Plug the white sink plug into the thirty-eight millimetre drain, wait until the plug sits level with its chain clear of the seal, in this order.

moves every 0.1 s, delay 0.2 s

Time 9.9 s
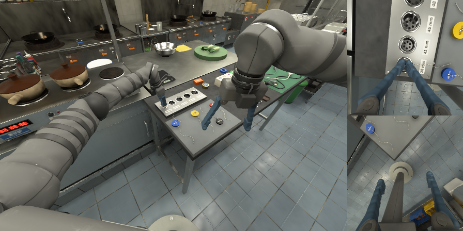C546 R543585319500600500600500496124e621535293 L485643415520597513555500416001e432574333

L499500500
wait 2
L500500500500500500510
L500500500500500500509
hold
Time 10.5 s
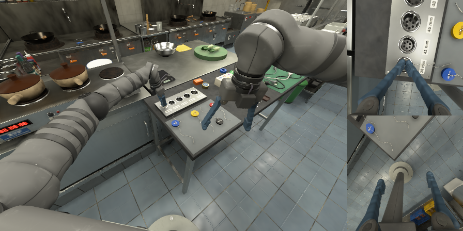C546 R543585319500600500600500496124e621535293 L485643414520597513555500416001e432574333

L500499500
L500498500500500500540
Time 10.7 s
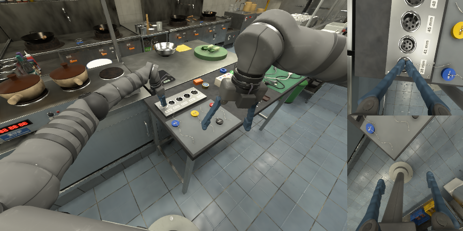C546 R543585319500600500600500497124e621535293 L485643414520597513555500416016e432574333

L500491499500500500540
L500481499500500500540
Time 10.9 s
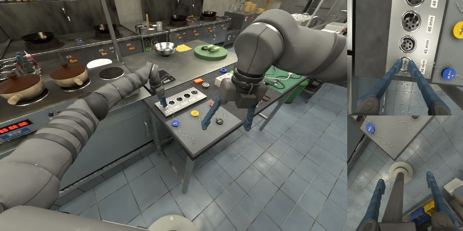C546 R543585319500600500600500497124e621535293 L485643414520597513555500416015e432574333

L499465496500500500540
L497453492500500500540
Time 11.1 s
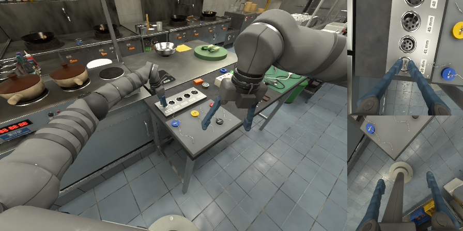C546 R543585319500600500600500496124e621535293 L485642414520597513555500416015e431573333

L494446485500500500540
L491446480499500500517e468479497
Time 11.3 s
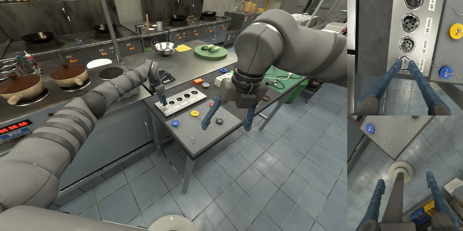C546 R543585319500600500600500496124e621535293 L485636414520597514555500416042e428569333

L490454478
L491464480
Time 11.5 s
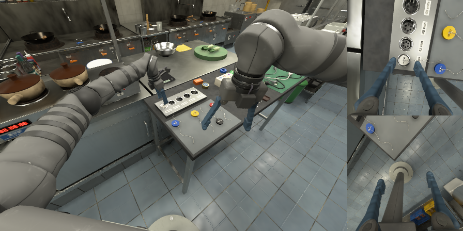C546 R543585319500600500600500496124e621535293 L484625410520597514555501416055e423566333

L494479486499500500500
hold
